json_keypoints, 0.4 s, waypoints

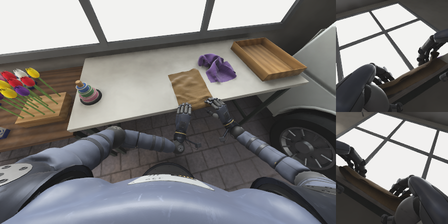R 522 -208 -20, 69 64 -33, 24 22 94, 49, tips 15 16 124, 22 80 125, 4 80 125, -12 79 122, -28 76 109. L 486 -90 -20, 93 -16 -33, -32 6 -94, 49, tips 15 -16 124, 21 -80 125, 4 -80 125, -13 -79 121, -28 -78 109. Base. Head 3 58. Camera 119 4 536, 53 3 -85, 6 -100 0
{"right": {"points": [438.6, -285.0, 19.5, 513.7, -215.9, -52.5, 530.3, -200.4, 12.8], "thumb": [15.5, 16.1, 124.3], "index": [21.5, 80.3, 125.0], "middle": [4.4, 80.2, 125.2], "ring": [-12.5, 78.9, 122.2], "little": [-27.5, 75.9, 108.9]}, "left": {"points": [374.5, -70.9, 19.5, 475.2, -87.8, -52.3, 497.4, -91.7, 12.9], "thumb": [15.1, -16.0, 124.4], "index": [20.8, -80.2, 125.3], "middle": [3.9, -79.8, 125.3], "ring": [-12.9, -78.7, 121.3], "little": [-27.9, -77.8, 109.1]}, "base": [0.0, 0.0, 0.000], "head": [0.058, 1.013]}

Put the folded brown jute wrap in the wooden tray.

{"right": {"points": [438.7, -284.9, 25.8, 515.1, -214.5, -40.6, 528.9, -201.8, 13.0], "thumb": [14.5, 22.3, 124.3], "index": [20.9, 74.2, 125.0], "middle": [4.4, 73.0, 125.3], "ring": [-12.5, 71.8, 121.6], "little": [-27.6, 67.5, 108.9]}, "left": {"points": [375.1, -70.8, 27.3, 476.8, -88.2, -40.2, 495.8, -91.3, 12.7], "thumb": [15.2, -22.3, 124.4], "index": [20.8, -72.7, 125.4], "middle": [3.9, -72.3, 125.4], "ring": [-12.9, -71.1, 121.4], "little": [-28.0, -69.8, 109.1]}, "base": [0.0, 0.0, -0.001]}
